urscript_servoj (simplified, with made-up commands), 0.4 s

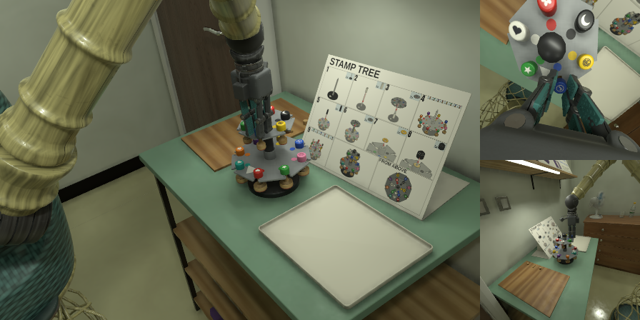R joints 147 29 24 118 -49 -51 37, 645 -207 214, 0 0 -100, 12 -99 0, 20. Torso joints 589. Base. Camera -14 -983 779, 51 67 -54, 73 -67 -15
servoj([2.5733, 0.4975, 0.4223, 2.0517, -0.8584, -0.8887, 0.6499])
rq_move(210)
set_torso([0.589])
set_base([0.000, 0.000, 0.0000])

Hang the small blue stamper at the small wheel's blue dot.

servoj([2.5531, 0.4823, 0.4283, 2.0341, -0.8547, -0.8806, 0.6490])
rq_move(184)
